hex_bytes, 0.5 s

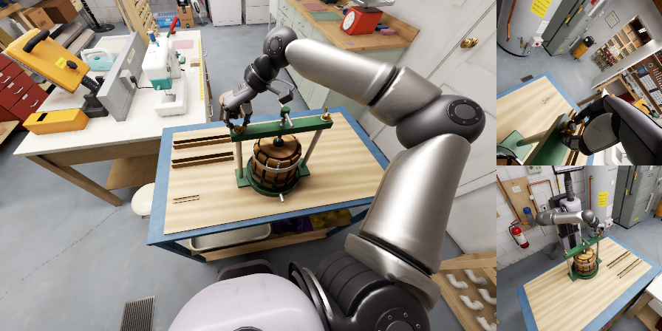R -29 323 354, 0 100 0, -99 0 -16, 14, tips 13 21 105, 13 58 106, 5 36 62, -8 34 55. Base. Head -10 56. Camera 1488, 0 83 56, 100 0 0

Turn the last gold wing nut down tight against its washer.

80F7FE7FE7FD80FFF0D26800800800800800800800800800800800800800800800800800
